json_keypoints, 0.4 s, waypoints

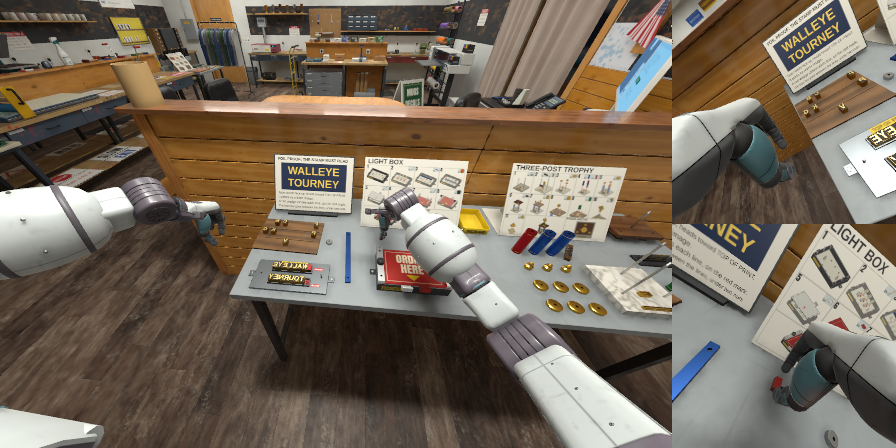R 826 -99 47, 0 0 -100, 100 1 0, 16, tips 21 32 154, 23 84 155, 9 55 93. L 609 466 162, -1 0 -100, -100 -5 1, 15, tips 21 -33 153, 23 -83 155, 9 -54 93. Base. Head 7 42. Camera 135 10 688, 74 9 -67, 12 -99 0
{"right": {"points": [825.9, -99.1, 167.3, 807.5, -99.3, 47.3, 843.8, -98.9, 47.3], "thumb": [21.0, 32.5, 153.5], "index": [22.9, 83.8, 154.7], "middle": [8.5, 54.6, 93.2]}, "left": {"points": [610.0, 466.6, 282.2, 592.1, 465.5, 162.3, 626.6, 467.2, 162.1], "thumb": [21.5, -33.5, 152.8], "index": [23.1, -83.2, 154.9], "middle": [9.0, -53.7, 92.8]}, "base": [0.0, 0.0, 0.000], "head": [0.123, 0.733]}

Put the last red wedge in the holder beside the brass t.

{"right": {"points": [824.0, -98.8, 147.8, 806.0, -98.9, 27.8, 841.5, -98.9, 27.7], "thumb": [21.7, 32.7, 152.9], "index": [22.9, 84.0, 154.3], "middle": [8.5, 54.6, 93.3]}, "left": {"points": [610.1, 466.7, 282.2, 592.3, 465.5, 162.3, 626.5, 467.2, 162.2], "thumb": [21.2, -33.3, 152.8], "index": [23.1, -83.1, 154.9], "middle": [8.9, -53.8, 92.2]}, "base": [-0.1, 0.2, 0.000]}
